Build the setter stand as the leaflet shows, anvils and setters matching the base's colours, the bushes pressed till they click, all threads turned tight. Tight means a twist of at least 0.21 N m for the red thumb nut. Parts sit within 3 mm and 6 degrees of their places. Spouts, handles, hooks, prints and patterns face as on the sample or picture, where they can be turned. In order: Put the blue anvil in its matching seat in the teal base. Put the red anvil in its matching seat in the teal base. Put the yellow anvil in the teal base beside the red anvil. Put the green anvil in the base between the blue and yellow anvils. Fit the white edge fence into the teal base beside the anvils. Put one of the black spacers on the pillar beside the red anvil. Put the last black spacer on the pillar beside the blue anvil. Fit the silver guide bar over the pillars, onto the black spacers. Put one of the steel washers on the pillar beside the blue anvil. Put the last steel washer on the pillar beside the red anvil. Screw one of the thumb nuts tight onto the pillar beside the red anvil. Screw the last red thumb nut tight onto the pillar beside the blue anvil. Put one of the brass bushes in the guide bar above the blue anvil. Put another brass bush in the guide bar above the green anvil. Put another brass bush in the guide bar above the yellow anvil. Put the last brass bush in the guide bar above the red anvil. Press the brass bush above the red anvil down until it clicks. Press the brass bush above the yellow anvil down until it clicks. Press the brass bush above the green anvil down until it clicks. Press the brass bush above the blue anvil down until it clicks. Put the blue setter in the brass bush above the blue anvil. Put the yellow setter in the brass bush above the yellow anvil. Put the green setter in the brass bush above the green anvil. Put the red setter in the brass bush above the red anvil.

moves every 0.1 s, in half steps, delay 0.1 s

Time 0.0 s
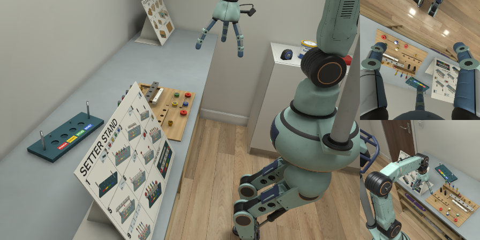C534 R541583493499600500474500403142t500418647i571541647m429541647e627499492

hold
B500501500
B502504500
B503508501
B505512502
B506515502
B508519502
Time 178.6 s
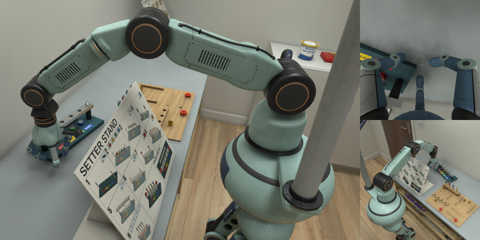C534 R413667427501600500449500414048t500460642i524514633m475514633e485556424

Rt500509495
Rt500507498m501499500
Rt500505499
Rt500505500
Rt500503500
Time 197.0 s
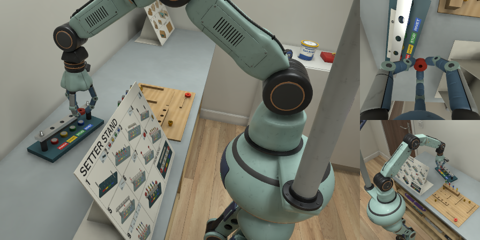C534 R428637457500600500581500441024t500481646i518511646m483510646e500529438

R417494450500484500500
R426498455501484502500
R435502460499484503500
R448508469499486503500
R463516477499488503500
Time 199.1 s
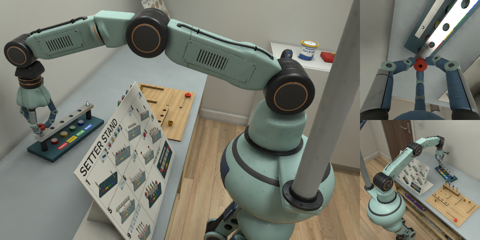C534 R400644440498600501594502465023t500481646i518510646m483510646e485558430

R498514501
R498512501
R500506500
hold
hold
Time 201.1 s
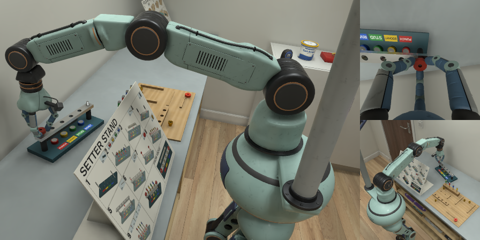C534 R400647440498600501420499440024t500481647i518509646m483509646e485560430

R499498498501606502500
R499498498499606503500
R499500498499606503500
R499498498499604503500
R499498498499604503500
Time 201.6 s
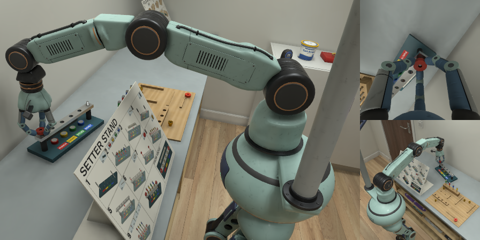C534 R401647440498600502410498543024t500481647i518510646m483509646e485559430

R499498498499604503500
R497498499499606503500
R497498499499606503500
R497498499499604503500
R497498499499604503500
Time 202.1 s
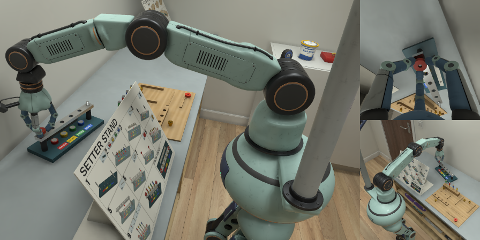C534 R401647440498600502487498599024t500481647i518510646m483509646e485559430

R497498499499606503500
R497498499499604503500
R498498501499606503500
R498498501499604503500
R498498501500602500500
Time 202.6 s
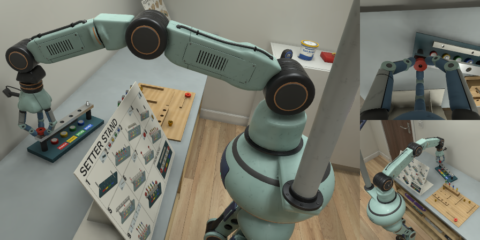C534 R401647439498600501577501564024t500481647i518510646m483510646e485559430

R498498501500586500500
R498498501501568502500
R498498501501540502500
hold
hold
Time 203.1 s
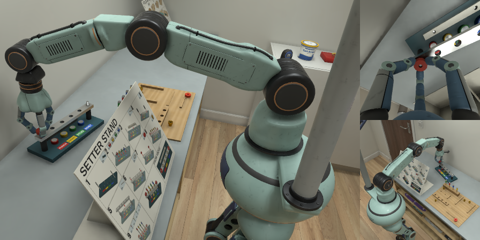C534 R400647439498600502600502508024t500481647i518510646m483510646e485560430

hold
Rt500505498i494497497m506495497
Rt500499500i500499500m501500500
R501500502500496500500t500498500i502501500m498501500
R501500502500490500500t500496500i503502500m497502500
R500500500500474500500t500493500i505503500m495502500
R500500500500452500500i503502500m496502500
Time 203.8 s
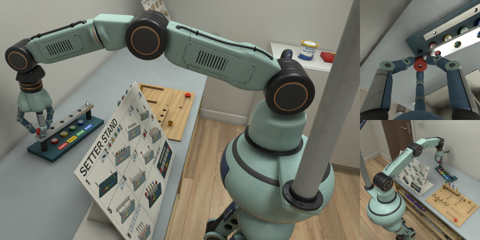C534 R400647440498600502599502514030t500478647i521512646m480512647e485559430

R502500499499428498500t500497500m498501500
R502500499501410497500
R500500500502400499500
R500500500502398499500
R500500500501400497500
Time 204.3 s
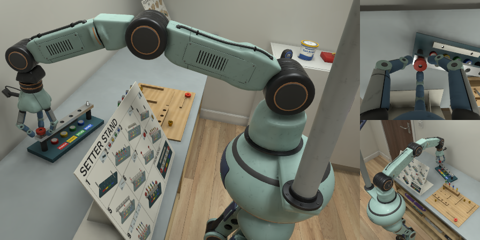C534 R400647440498600502561500579037t500473647i523514647m477513647e485559430

R500500500501398497500
R500500500499400498500
R500500500499400498500
R500500500502400499500
R500500500502398499500
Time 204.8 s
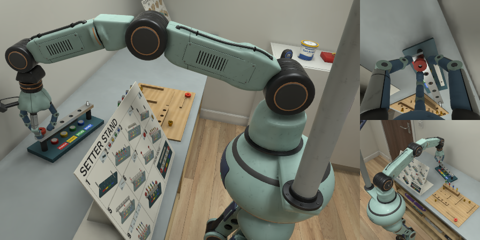C534 R401647440498600501470498595037t500473647i523514647m477513647e485559430

R500500500501398497500
R500500500499398498500
R500500500499400498500
R500500500502398499500
R500500500502398499500
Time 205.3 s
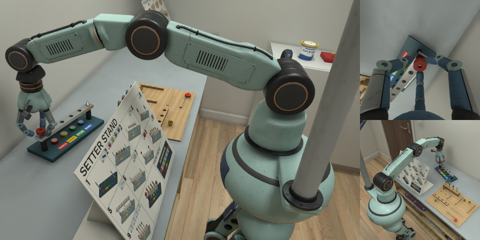C534 R401647440498600501404498529037t500473647i523514647m477513647e485559430

R500498500501398497500
R500500500501400497500
R500500500502398499500
R500500500500398500500
R500500500501398497500
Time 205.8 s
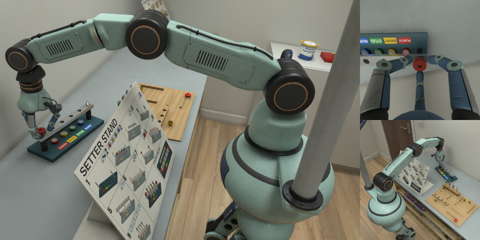C534 R400647440498600502416499445037t500473647i523514647m477513647e485559430

R500502500501400497500
R500500500502400499500
R500498500502398499500
R500498500501398497500
R500502500501400497500
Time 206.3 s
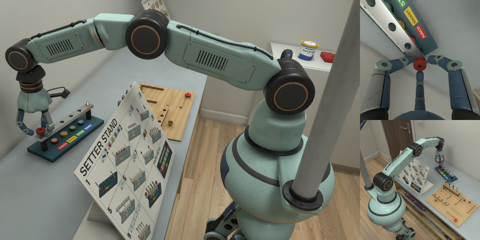C534 R401647440498600502507502400037t500473647i523514647m477513647e485559430

R500502500500398500500
R500500500500398500500
R500498500502400499500
R500500500501412497500
R500500500501432497500
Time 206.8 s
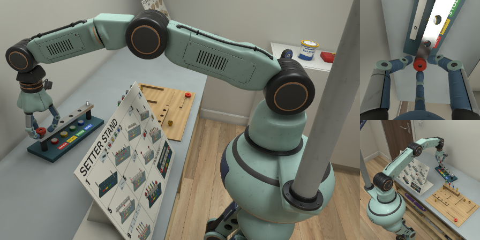C534 R400647440498600502585503447037t500473647i523514647m477513647e485559430

R500500500500462500500
R500500500500488500500
R500500500500498500500
hold
Rt500506500i496497500m505497500
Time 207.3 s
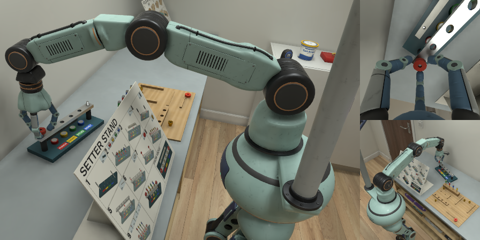C534 R400647440498600501595502470037t500473647i523514647m477513647e485559430

hold
R500500500500502500500t500506500i496497500m505497500
R500500500500504500500t500501500i496498500m505497500
R500500500500510500500i496498500
R500500500500526500500t500505498i496498498m504498498
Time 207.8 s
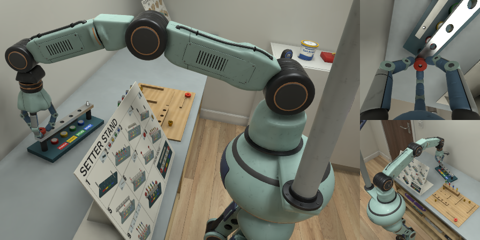C534 R400647440498600501595502467027t500478647i519511647m483510647e485559430

R500500500500548500500t500509496i492496495m508495495
R500500500499572503500t500512495i487494493m512492493
R500500500499592503500
R500498500498598501500t500510496i488495495
R500498500498600501500
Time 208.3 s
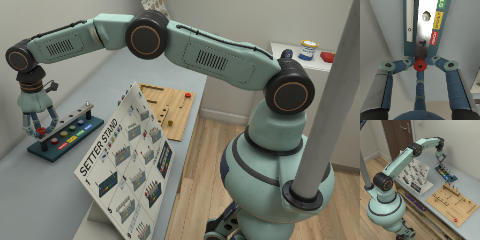C534 R400647440498600501558502418024t500480646i518509646m484510646e485559430

R500498500500602500500
R500498500500602500500
R499498498499602503500
R501498497499602503500
R501498497499602503500i487496495m510491494
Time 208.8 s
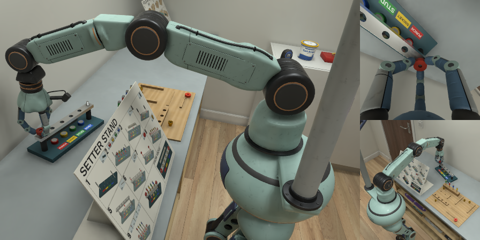C534 R400647440498600501465501406024t500480646i518509646m484510646e485559430

R499498498498600501500
R500498500498600501500
R500498500499602503500
R500498500499600503500
R500498500498602501500
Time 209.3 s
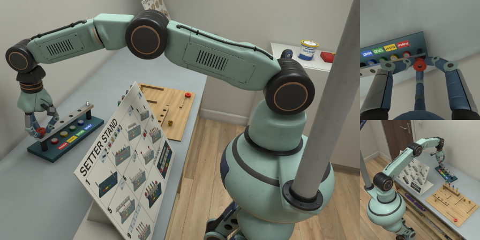C534 R401647440498600502403498475024t500480646i517509646m483509647e485559430

R500500500498604501500
R500498500499600503500
R500498500501600502500
R500498500498600501500
R500498500498602501500
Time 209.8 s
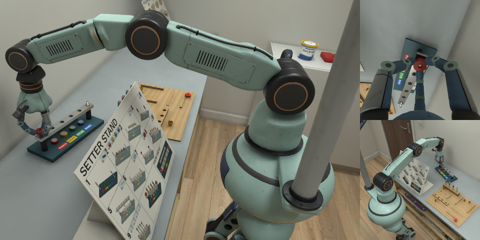C534 R401647440498600502418498558024t500480646i517510646m483509647e485559430

R500498500499602503500i489495495m513491493
R500498500501602502500
R500498500501600502500
R500498500499602503500
R500498500499600503500
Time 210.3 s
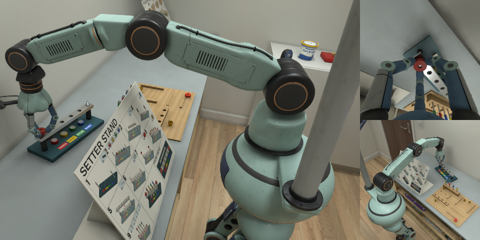C534 R400647440498600502512499599024t500480646i517510646m483510647e485559430

R500498500498600501500
R500498500498602501500
R500498500501602502500
R500498500501598502500
R500498500498586501500
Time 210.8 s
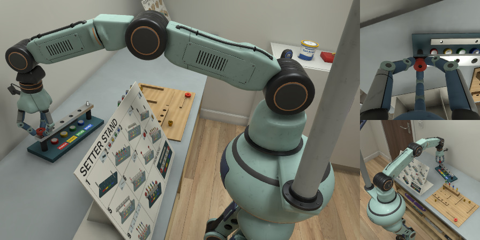C534 R400647440498600502588501547024t500480646i517510646m483510647e485559430

R500498500498566501500
R500498500500538500500
hold
hold
hold
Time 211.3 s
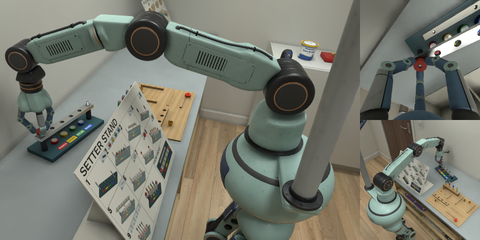C534 R400647440498600501600502508024t500480646i517510646m483510647e484560430

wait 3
R501496497
hold
hold
Rt500507497i491497496m509493495
Rt500502499i497499499m503498499
R500496500500496500500t500499500i501500500m499501500
R500498500500490500500t500497500i502501500m497501500
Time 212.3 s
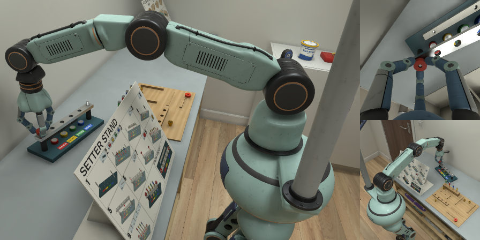C534 R400647440498600501600502508024t500480646i518510646m483510647e485560430

R500498500500474500500t500495500i504502500m496502500
R500500500500454500500t500495500i505503500m495503500
R501500502502430499500i503502500
R501500502502410499500i501501500m498501500
R500500500501400497500
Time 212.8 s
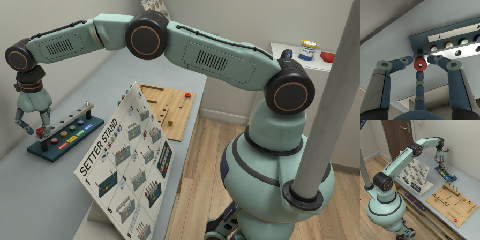C534 R400647440498600502591501542037t500474647i523513647m477513647e485559430

R500500500501398497500
R500502500499400498500
R500500500500400500500
R500500500502398499500
R500498500501400497500
